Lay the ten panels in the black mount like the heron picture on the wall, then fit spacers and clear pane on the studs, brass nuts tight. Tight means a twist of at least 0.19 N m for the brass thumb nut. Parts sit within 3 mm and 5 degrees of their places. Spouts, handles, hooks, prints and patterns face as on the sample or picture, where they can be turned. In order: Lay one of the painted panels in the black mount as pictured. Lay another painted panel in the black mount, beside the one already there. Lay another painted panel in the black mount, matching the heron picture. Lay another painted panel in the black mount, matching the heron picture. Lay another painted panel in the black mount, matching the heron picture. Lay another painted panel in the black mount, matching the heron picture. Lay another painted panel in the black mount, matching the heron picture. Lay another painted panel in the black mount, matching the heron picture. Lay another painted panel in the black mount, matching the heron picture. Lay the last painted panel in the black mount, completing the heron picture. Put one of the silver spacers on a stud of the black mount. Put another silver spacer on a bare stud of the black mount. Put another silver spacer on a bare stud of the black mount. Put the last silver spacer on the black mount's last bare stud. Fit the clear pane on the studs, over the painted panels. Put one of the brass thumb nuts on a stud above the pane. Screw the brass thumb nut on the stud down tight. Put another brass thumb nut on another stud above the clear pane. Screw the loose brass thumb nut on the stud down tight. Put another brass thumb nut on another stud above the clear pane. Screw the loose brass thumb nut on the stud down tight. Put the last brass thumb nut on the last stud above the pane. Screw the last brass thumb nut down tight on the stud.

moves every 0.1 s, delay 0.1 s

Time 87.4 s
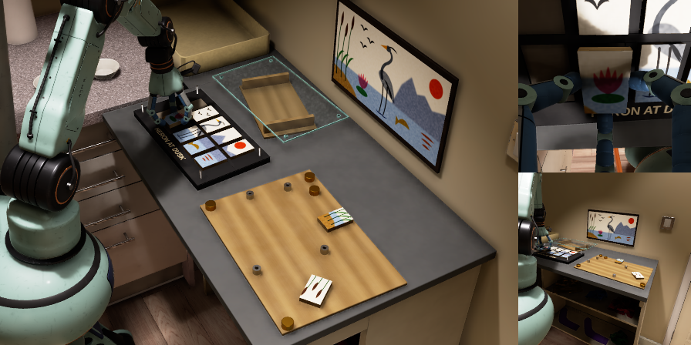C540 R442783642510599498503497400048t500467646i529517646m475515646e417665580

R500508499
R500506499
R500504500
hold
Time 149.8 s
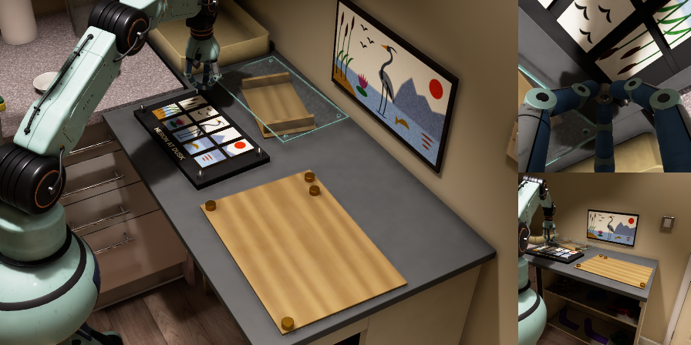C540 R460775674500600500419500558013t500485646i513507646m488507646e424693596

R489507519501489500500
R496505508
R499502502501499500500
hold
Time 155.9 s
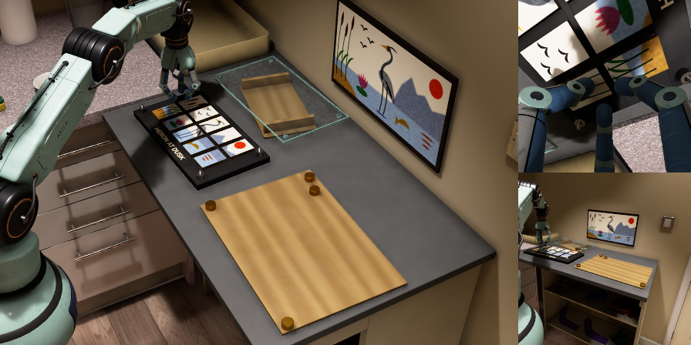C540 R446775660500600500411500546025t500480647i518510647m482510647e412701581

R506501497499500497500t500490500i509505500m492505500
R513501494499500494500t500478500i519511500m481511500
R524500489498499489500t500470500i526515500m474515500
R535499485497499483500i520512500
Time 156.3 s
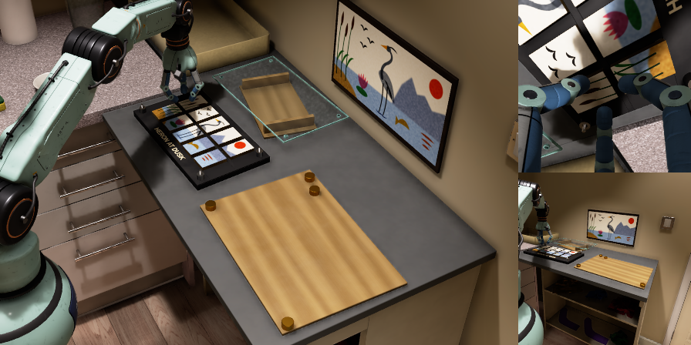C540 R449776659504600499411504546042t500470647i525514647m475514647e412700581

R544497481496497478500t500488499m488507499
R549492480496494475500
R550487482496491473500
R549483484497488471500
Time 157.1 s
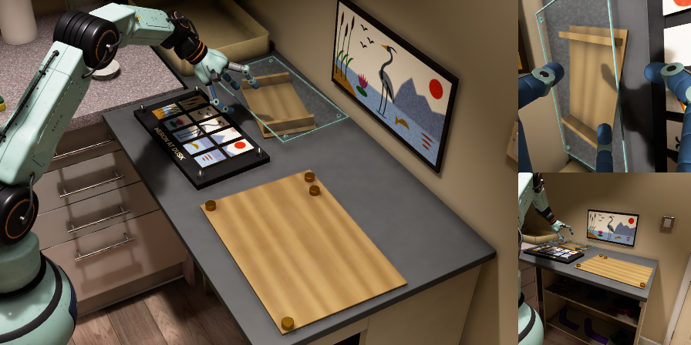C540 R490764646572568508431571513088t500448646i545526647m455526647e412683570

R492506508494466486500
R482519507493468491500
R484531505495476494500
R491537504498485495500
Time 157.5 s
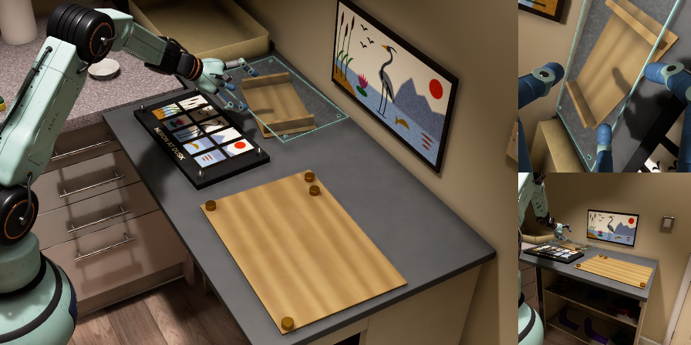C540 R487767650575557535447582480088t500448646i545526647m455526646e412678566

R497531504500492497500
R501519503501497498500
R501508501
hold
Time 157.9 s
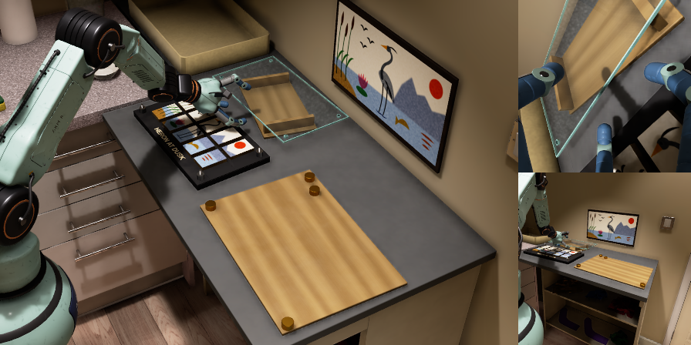C540 R485779652572553545455585472088t500448646i545526647m455526646e415684569

hold
R500500500
R501501501
R504503503
R508505505
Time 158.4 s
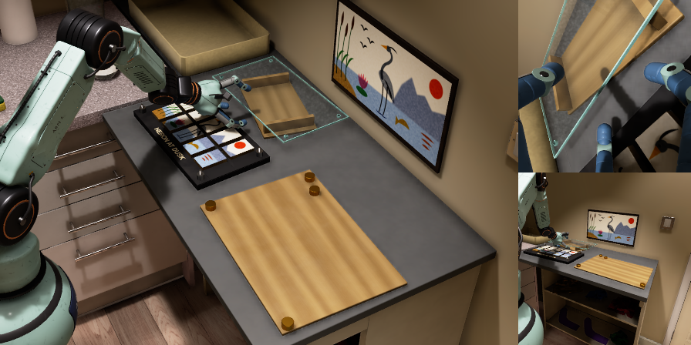C540 R485780652572553545455585472088t500448646i545526647m455526646e415684569

R512507507499500501500
R513507508
R513506508500499499500
R513504508501499498500
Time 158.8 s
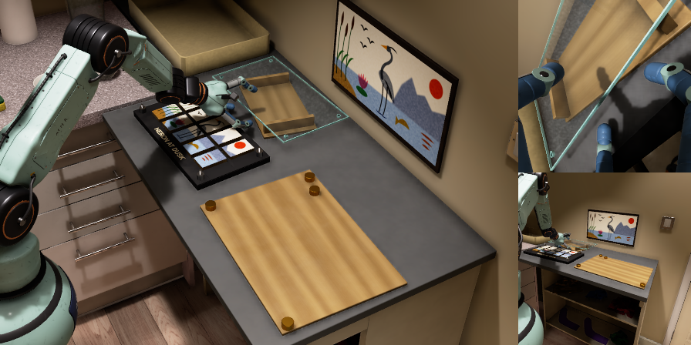C540 R490783655571554544454584471088t500448646i545526647m455526646e418690571

R512503508502500498500
R512502508502500497500
R511502507502500497500
R509501506502500497500
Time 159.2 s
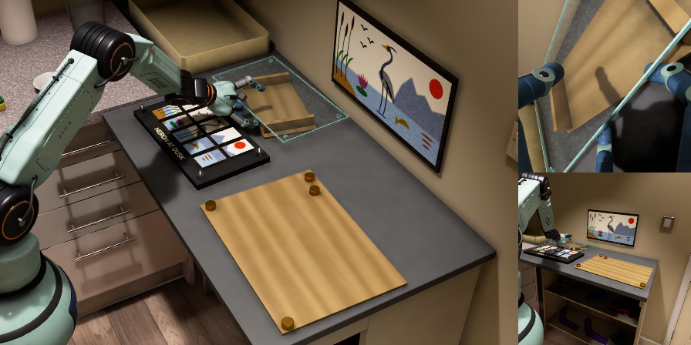C540 R496784659573550546458586473088t500448646i545525647m455526646e420695573

R505500503502500497500
R501498501502500497500
R499497500502500497500
R499497500502500498500
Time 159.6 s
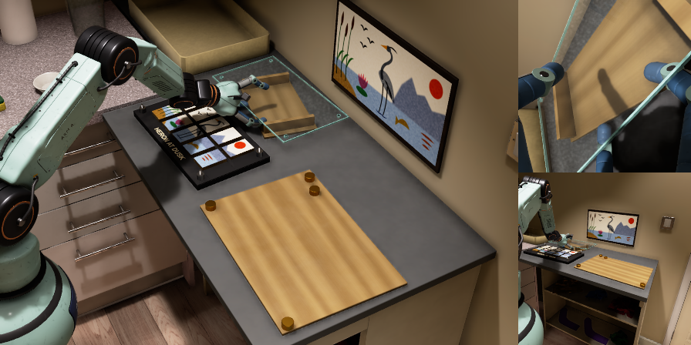C540 R498784660575546547461589475088t500448646i545525647m455526646e420696574

R500497499502500498500
R500497499501500498500
R499497500501500497500
R499497500502500497500
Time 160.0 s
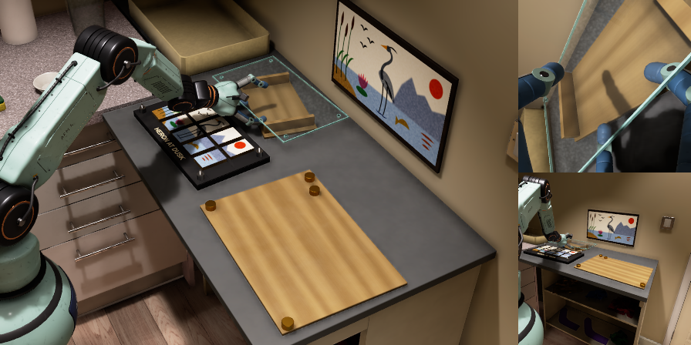C540 R497782660576543548464590477088t500448646i545526647m455526646e420696574

R499498500502500498500
R500497500501500498500
R499497500501500498500
R499497499501500497500
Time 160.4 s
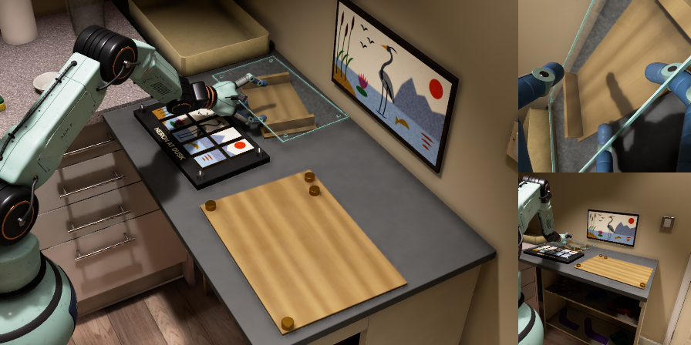C540 R497781660578538549468592479089t500448646i545527647m455526646e420696574

R499496499501500497500
R499497500502500498500i501499499
R500497500502500498500
R500498499501500498500i501498499
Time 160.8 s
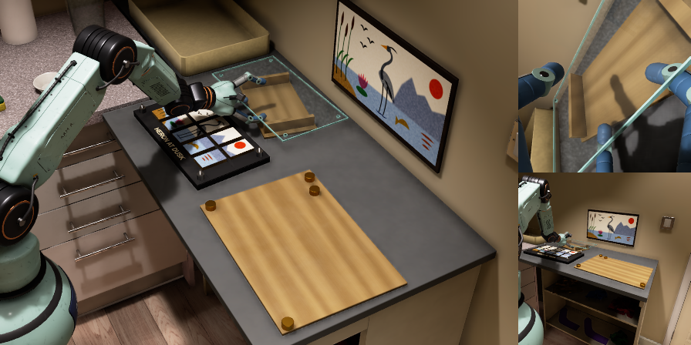C540 R497780660579534550471594482089t500448646i545527646m455526646e420696574

R499497499501500497500
R499497500501500497500
R499497500501500498500i500498500
R500497499501500498500i500498501
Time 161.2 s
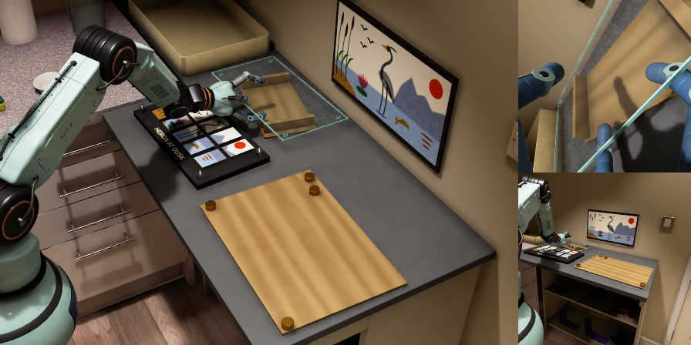C540 R497779659581531551474595484089t500448646i546527646m455526646e420696574

R500497499501500497500
R499497500501500497500
R499497500501500498500
R499497499501500498500i499498500
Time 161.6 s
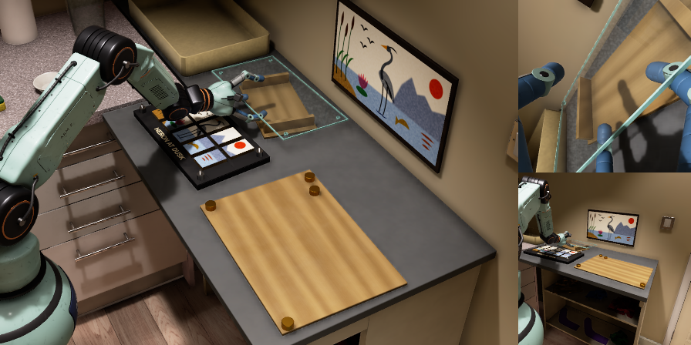C540 R496777659582527551478596486089t500448646i546526647m455526646e419697575

R500497499502500497500
R500497500i499498500
R500498500501500498500
R499497500501500497500
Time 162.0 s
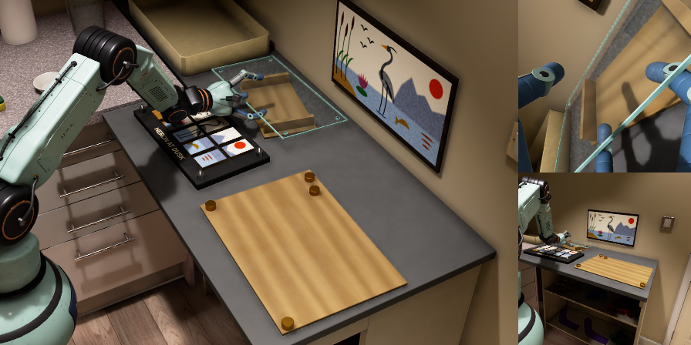C540 R496776659582522552481597488089t500448646i546527647m455526646e419697575

R499497499501500497500i498497500
R499497499502500498500
R500498500502500498500
R500498500501500498500
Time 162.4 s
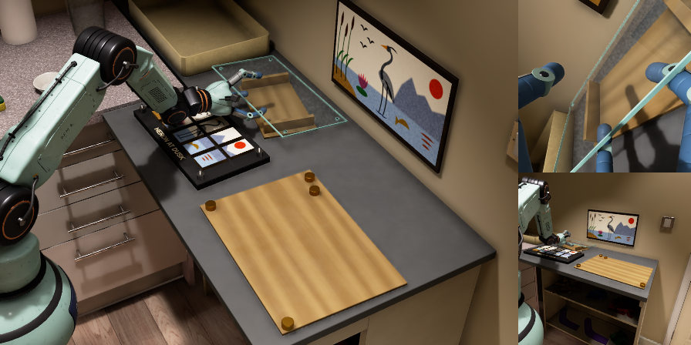C540 R496775659583518553484598491089t500448646i545527647m455526646e419698575

R500498500500500498500
Ri499496500
hold
hold
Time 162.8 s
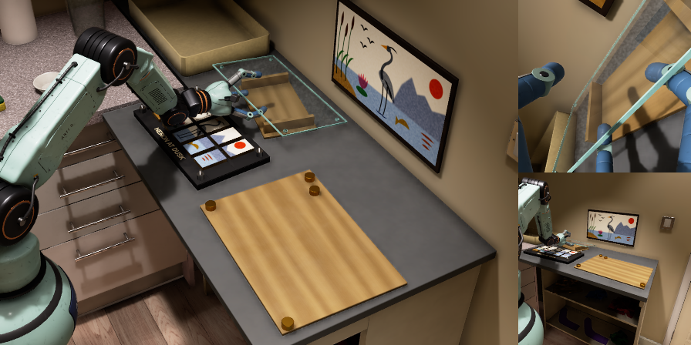C540 R496774659583516553486599491088t500448646i545526647m455526646e419698575

Rt500521500
Rt500511505
Rt500522499
Rt500530489
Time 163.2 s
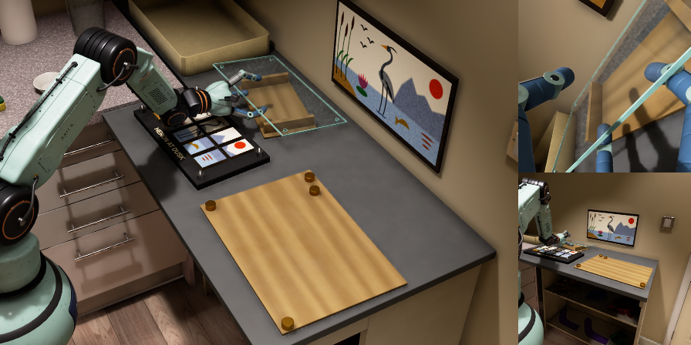C540 R496774659583516553486599491080t500461648i545526647m455526646e419698575

Rt500532487
Rt500526486
Rt500520488
Rt500518489
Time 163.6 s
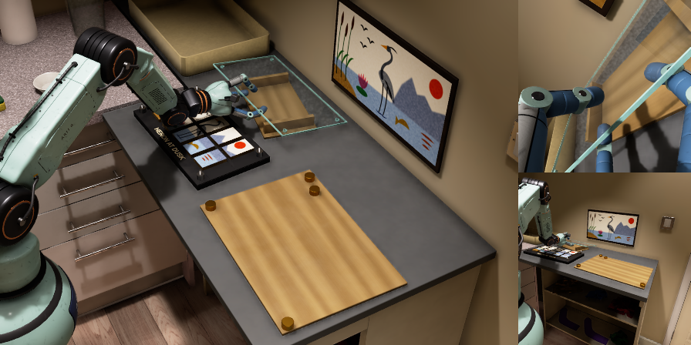C540 R496774659583516553486599491057t500494636i545526647m455526646e419698575

Rt500516490
Rt500515490
Rt500514491
Rt500514485
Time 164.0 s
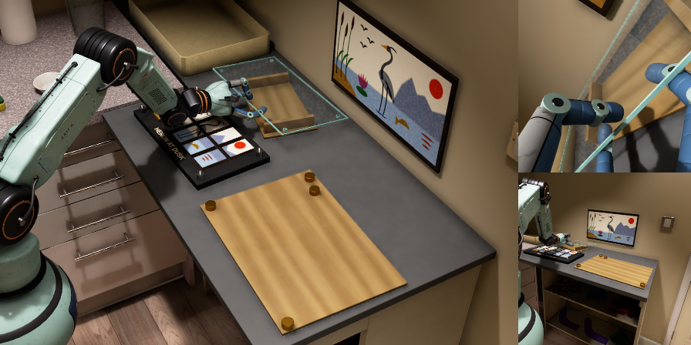C540 R496774659584516553486599491065t500514627i545529647m455529646e419698575

Rt500516477
Rt500515480m501493500
Rt500513483i499489500
Rt500512485i499487500m501489501
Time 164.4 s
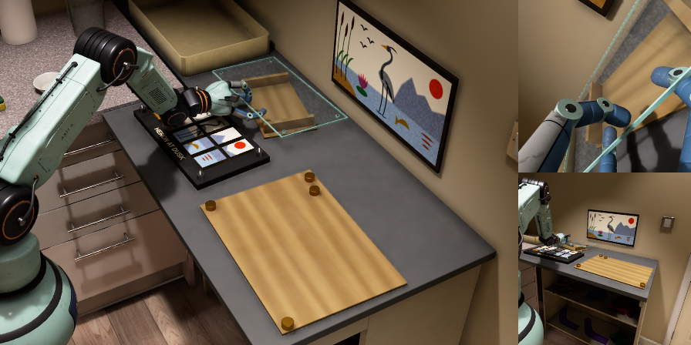C540 R496774659584516553486599491073t500519624i545534646m454534646e419698575

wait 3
R498497499
R496492498500500499500
R493486495501500497500
R490481493502500495500
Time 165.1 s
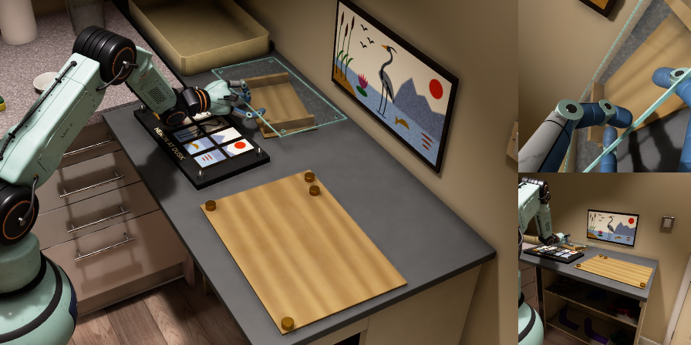C540 R495772658584515553487599492074t500520624i545535646m454535646e418696575

R487479492504500494500
R483481490505500493500
R477484486504500493500
R471487482504500494500
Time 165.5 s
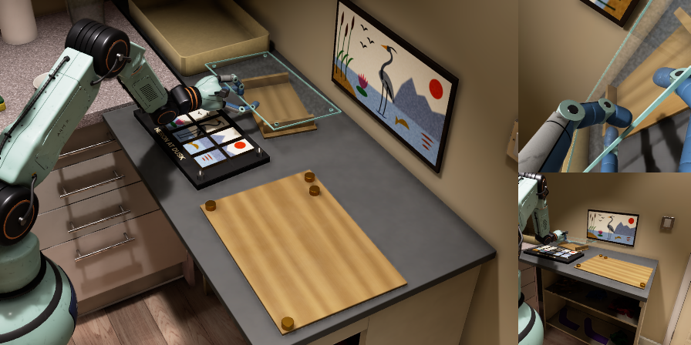C540 R488764654584505553495600497075t500520624i545535646m454536646e415690573

R467491478503500495500
R466496477
R466499476501500498500
R465499477
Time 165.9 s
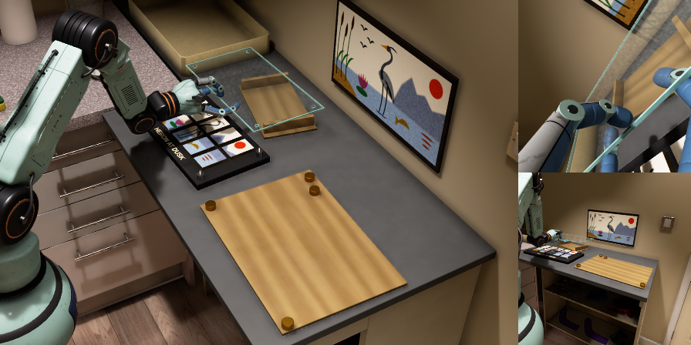C540 R474761645584500554500600500075t500521624i545536646m454537646e409684572

R466499477501500499500
R465499477
R465500476
R466500476501500499500
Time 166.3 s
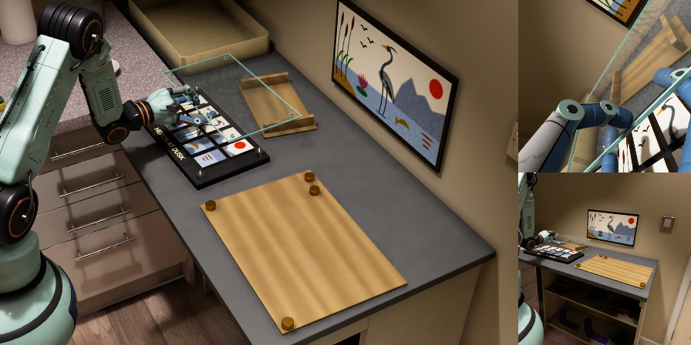C540 R460761636584500554500600500075t500521624i545536646m454537646e404680571

R467505477
R469511479
R477519485
R486523491
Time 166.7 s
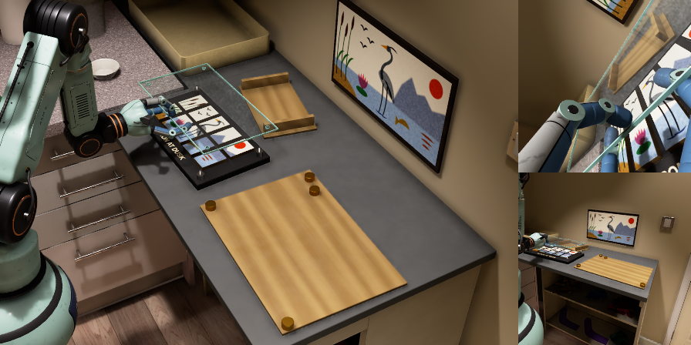C540 R445764625584500555500600500075t500520624i545536646m454537646e397681575

R495519496501499499500
R499512499
R500505499
R499501500500501498500
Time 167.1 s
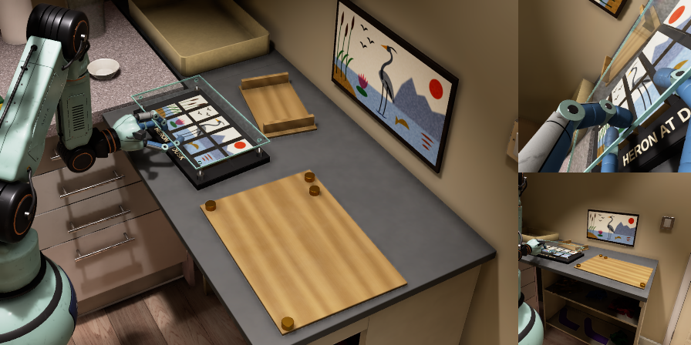C540 R442771624583500555500600501076t500521624i545536646m454537646e397686579

hold
R500500500501500499500
hold
hold
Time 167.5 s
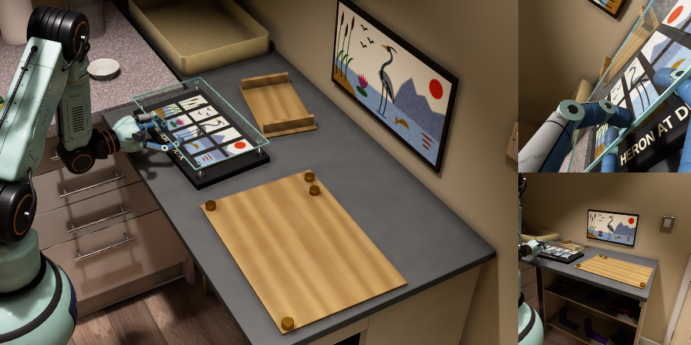C540 R442772624584499555501600501075t500520624i545536646m454537646e397687579

hold
R500501500501500498500
R500502500
R500503500502500499500
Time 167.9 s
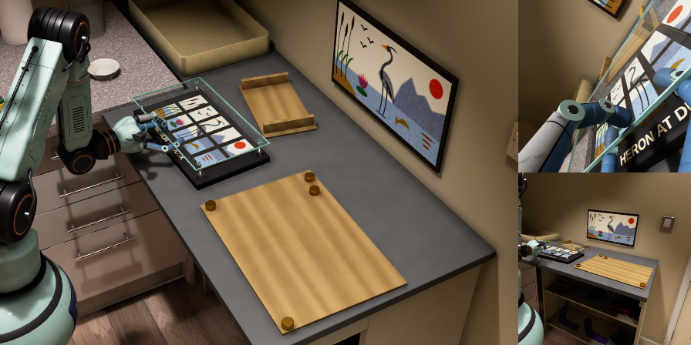C540 R442772624584498555502600501075t500521624i545536646m454537646e397688580

R500503500
R500502500
R500503500501500499500
R500505500
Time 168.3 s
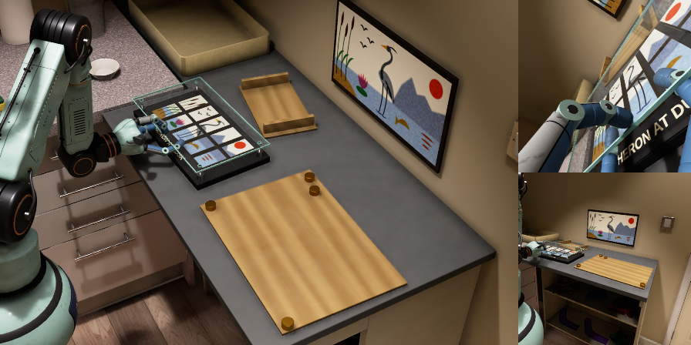C540 R442774624584498555501600502076t500521624i545536646m454537646e397689581

R500506500
R500506500
R501505500
R501503500
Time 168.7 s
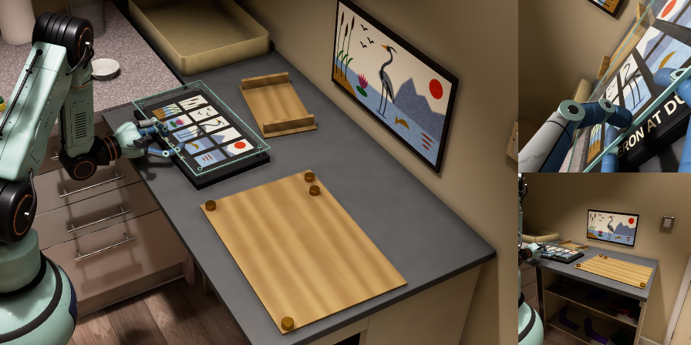C540 R442777624584497555502600503075t500520624i545536646m454537646e398693583

R500503499
hold
R500501500
hold
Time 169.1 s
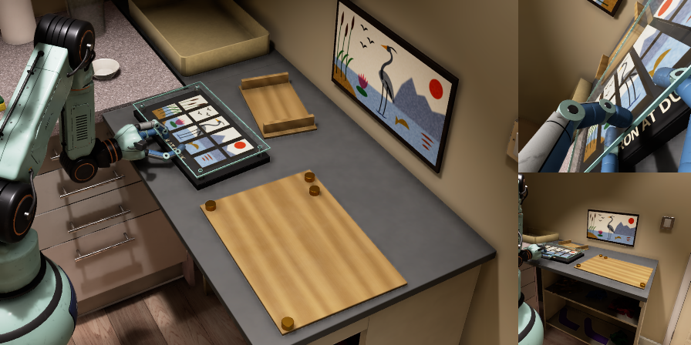C540 R442778623584497555502600503075t500521624i545535646m454537646e398693583

hold
hold
hold
hold
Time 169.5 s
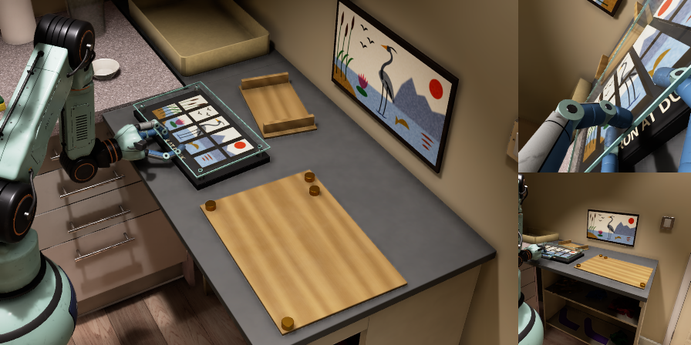C540 R442778624584497555502600502075t500521623i545535646m454537646e398694583

hold
hold
R500500500
hold
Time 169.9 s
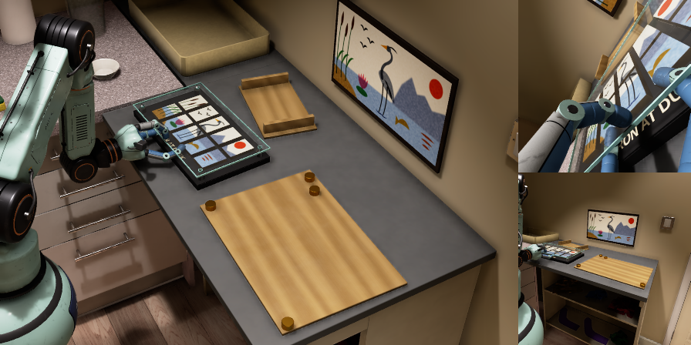C540 R442778624584497555502600502074t500520624i545535646m454537646e398694583

hold
hold
hold
hold
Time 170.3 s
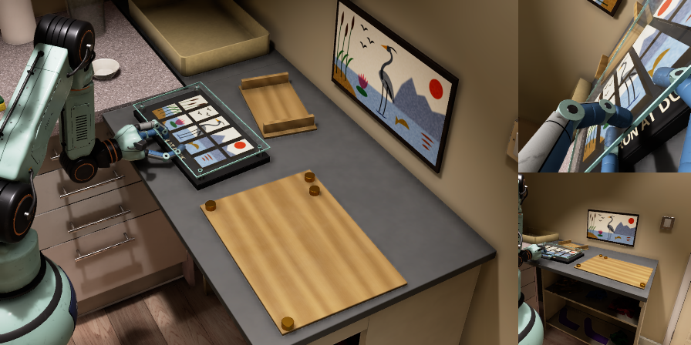C540 R442778624584497555502600502075t500521624i545535646m454537646e398694583

R500499500
R500498500
R500499501501499500500
R499500501
R500501501
